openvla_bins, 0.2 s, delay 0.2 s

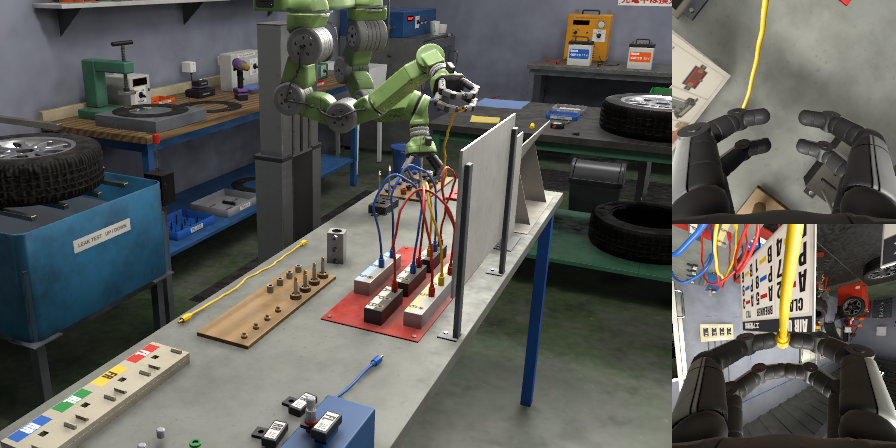R 327 -307 1800, 24 62 -75, 97 -7 25, 9, tips 19 -13 131, 18 12 131, -18 5 129, -18 -5 129. L 272 -122 2185, 7 100 -6, -98 6 -16, 27, tips 18 22 130, 18 -22 130, -18 -22 130, -18 22 130. Base. Camera 720, 1 -94 -34

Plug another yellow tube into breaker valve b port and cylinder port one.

130 112 119 123 123 126 0 128 128 128 128 128 128 128 128 128 128 128 128 125 135 120 126 132 129 55 128 128 128 128 128 128 128 128 128 128 128 128 128 128 128
